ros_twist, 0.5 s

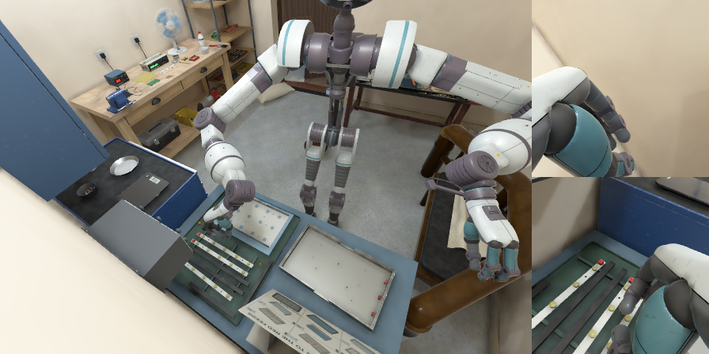R 717 -291 135, 32 11 -94, 9 -99 -9, 5, tips 24 40 133, 27 77 135, 8 54 93. L 652 492 349, 49 18 -85, -79 -32 -52, 14, tips 22 -41 153, 30 -75 155, 6 -76 155. Base. Camera 1038 142 992, -59 -33 -74, -38 92 -10

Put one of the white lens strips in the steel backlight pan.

right_twist: {linear: {x: -0.010, y: -0.012, z: -0.112}, angular: {x: -0.20, y: 0.07, z: 0.00}}
right_gripper: {position: 0.006}
right_thumb: {thumb_x: 0.000, thumb_y: 0.000, thumb_z: 0.000}
right_index: {index_x: 0.000, index_y: 0.000, index_z: 0.000}
right_middle: {middle_x: 0.000, middle_y: 0.000, middle_z: 0.000}
left_twist: {linear: {x: 0.017, y: -0.029, z: -0.025}, angular: {x: 0.04, y: 0.00, z: -0.03}}
left_gripper: {position: 0.015}
left_thumb: {thumb_x: 0.000, thumb_y: 0.000, thumb_z: 0.000}
left_index: {index_x: 0.000, index_y: 0.000, index_z: 0.000}
left_middle: {middle_x: 0.000, middle_y: 0.000, middle_z: 0.000}
cmd_vel: {linear: {x: 0.000, y: 0.000}, angular: {z: 0.000}}
